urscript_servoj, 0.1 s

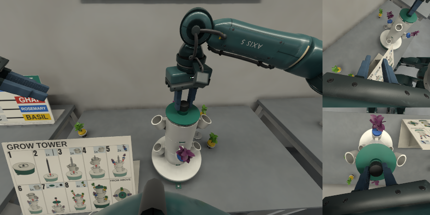R joints 100 30 -81 104 -78 101 -119, 414 -88 372, 0 1 -100, -26 97 1, 31. L joints 73 85 -46 114 122 -79 151, 397 290 443, 30 -60 -74, -89 -46 1, 30. Torso joints 430. Base. Camera 113 -4 626, 75 -4 -66, -5 -100 0
servoj([1.7509, 0.5307, -1.4187, 1.8176, -1.3553, 1.7592, -2.0798]) # right
rq_move(183) # right
servoj([1.2815, 1.4819, -0.8050, 1.9936, 2.1266, -1.3796, 2.6435]) # left
rq_move(186) # left
set_torso([0.430])
set_base([0.000, 0.000, 0.0000])

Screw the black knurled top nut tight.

servoj([1.7556, 0.5318, -1.4244, 1.8182, -1.3526, 1.7544, -1.9804]) # right
rq_move(197) # right
set_base([0.000, 0.000, 0.0002])
